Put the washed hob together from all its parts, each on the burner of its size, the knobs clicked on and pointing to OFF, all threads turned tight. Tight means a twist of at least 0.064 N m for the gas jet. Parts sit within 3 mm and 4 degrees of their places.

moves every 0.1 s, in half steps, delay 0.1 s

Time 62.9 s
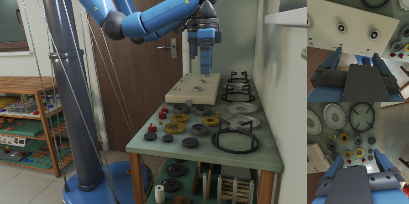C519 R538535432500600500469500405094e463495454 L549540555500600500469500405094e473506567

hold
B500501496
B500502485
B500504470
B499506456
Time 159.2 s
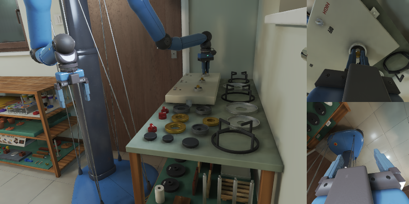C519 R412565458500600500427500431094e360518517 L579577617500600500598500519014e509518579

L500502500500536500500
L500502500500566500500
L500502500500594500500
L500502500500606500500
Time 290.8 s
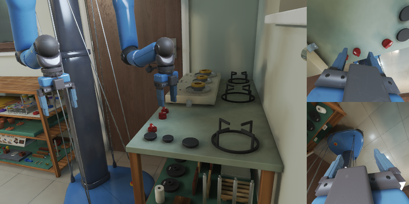C519 R405565439500600500427500432094e353518499 L504576466500600501424501435061e465530533

L451516399
L452514401498502501500
L455514404
L461518417498502501500
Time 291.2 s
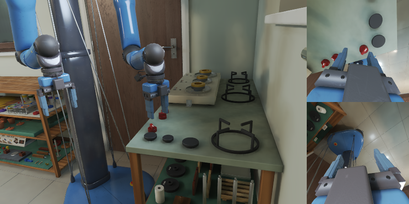C519 R405565439500600500427500432094e353518499 L492580442500600500422501437061e469527515

L470520435
L482518461500502500500
L491516482
L497510492
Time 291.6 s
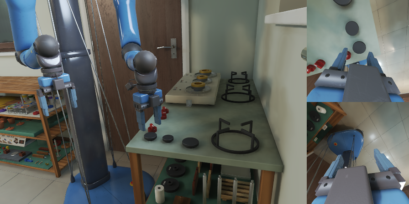C519 R405565439500600500427500432094e353518499 L487584430500600501422501438061e469525508

hold
hold
hold
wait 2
L501502502
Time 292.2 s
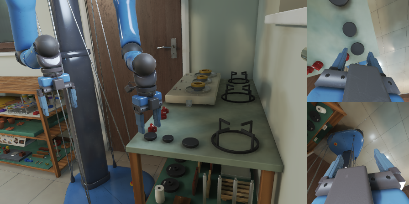C519 R405565439500600500427500432094e354518499 L486585429500600500421500438061e469524507

hold
hold
hold
L498508501498500501500
L498516501
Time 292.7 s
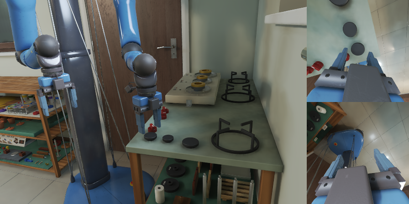C519 R405565439500600500427500432094e354518499 L487585429500600500421500438061e469525507

L498526501
L500530500
L500526500
L500518500
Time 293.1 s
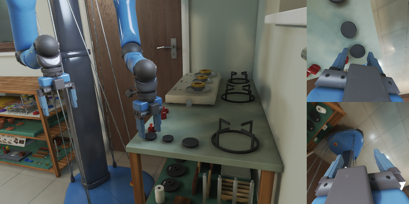C519 R405565439500600500427500432094e354518499 L486591429500600500421500438061e469525507

L500510500
hold
hold
L500498500500500500460
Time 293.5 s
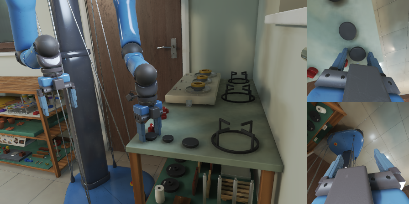C519 R405565439500600500427500432094e354518499 L486593429500600500421500438061e469524507

L500500500500500500460
L500500500500500500460
hold
L500498500500500500460
L500498500500500500490
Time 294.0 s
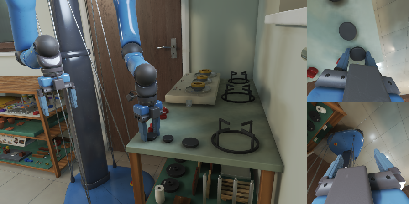C519 R405565439500600500427500432094e354518499 L486593429500600500421500438046e469524507

L500498500500500500490
L500500500500500500490
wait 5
L500484500
L504470502
L523458508
L543454515500498500500
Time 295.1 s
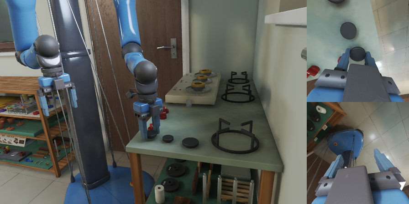C519 R405565439500600500427500432094e354518499 L487590429500600500421500438046e469525507

L571466522500496500500
L593480529500494500500
L602486531500494500500
L605486532499494498500
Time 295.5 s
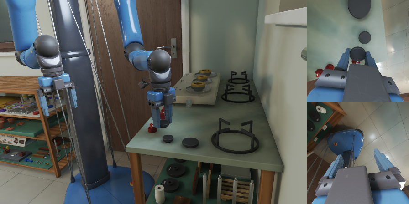C519 R405565439500600500427500432094e354518499 L504582435499600499424499436046e475525509

L602486534500494497500
L600486538502494499500
L598484542502494499500
L597482548500494500500
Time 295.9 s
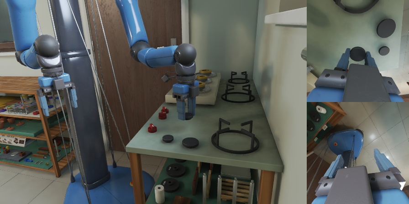C519 R405565439500600500427500432094e354518499 L524580442500600499426499433046e481524509

L593482556500492500500
L589482561500492497500
L581482567500492497500
L574480574500492500500
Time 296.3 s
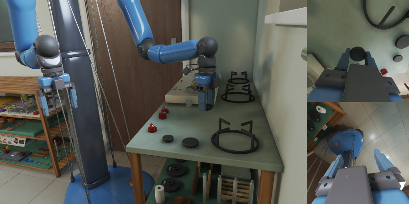C519 R405565439500600500427500432094e354518499 L548576456500600499430499428046e491522512

L566478583500492500500
L558478589502492499500
L543478595502490499500
L529478600500490500500
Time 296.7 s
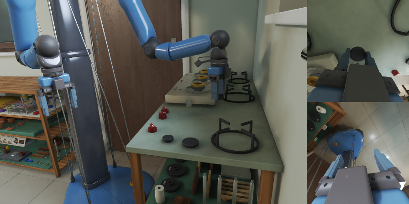C519 R405565439500600500427500432094e354518499 L560572472500600499434499424046e494522517

L512478605500492500500
L501478606502492499500
L488480605503492500500
L478482605501492502500
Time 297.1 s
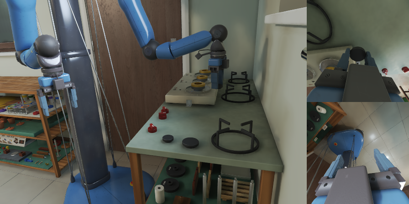C519 R405565439500600500427500432094e354518499 L564567498500600499441499420046e490525528

L472484600500492500500
L467484594502494499500
L469486582503494500500
L472492567501494502500
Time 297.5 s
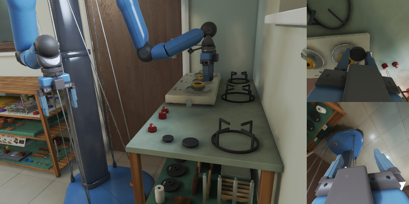C519 R405565439500600500427500432094e354518499 L558563520501600499445499416046e481528535

L481500549
L486506532
L493510518
L498510507
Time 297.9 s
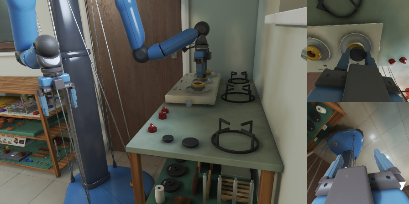C519 R405565439500600500427500432094e354518499 L554564530500600499447499415046e478529537

L500506503500498500500
hold
hold
L491506504502500499500
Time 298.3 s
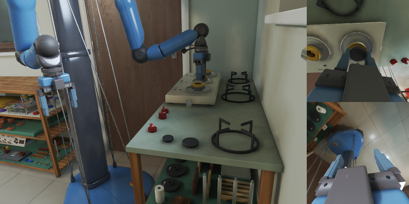C519 R405565439500600500427500432094e354518499 L554565530500600499447499415046e477529537

L484514509
L483518510
L486518508
L494516505
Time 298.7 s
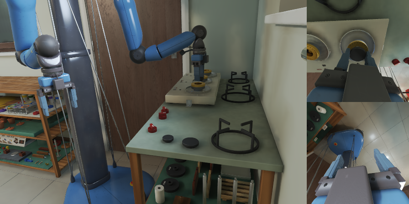C519 R405565439500600500427500432094e354518499 L551568532500600500447500415046e474529537

L498514501
L500514500
L500512500
hold
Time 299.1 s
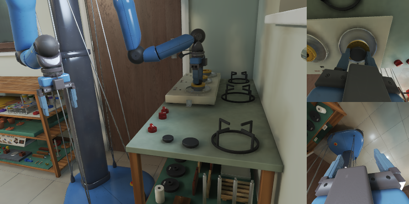C519 R405565439500600500427500432094e354518499 L550571533500600500447500415046e472530537

hold
hold
L500500500
L500504500500500500511
hold
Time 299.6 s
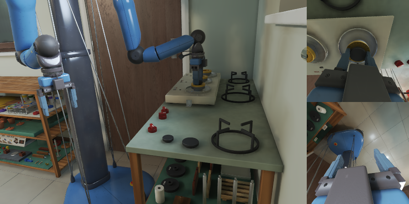C519 R405565439500600500427500432094e354518499 L550572533500600500447500415046e472530537

hold
hold
hold
hold
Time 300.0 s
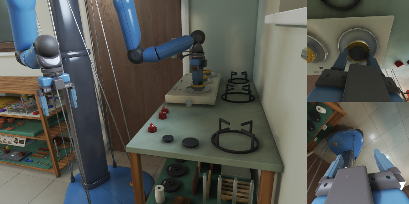C519 R405565439500600500427500432094e354518499 L550572533500600500447500415057e472530537

hold
hold
L499486498
L497474492500500500496
L489470475
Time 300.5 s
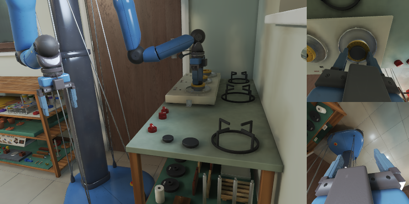C519 R405565439500600500427500432094e354518499 L550570532500600500447500415057e472530537

L480472455
L468484429
L461498412
L457506405
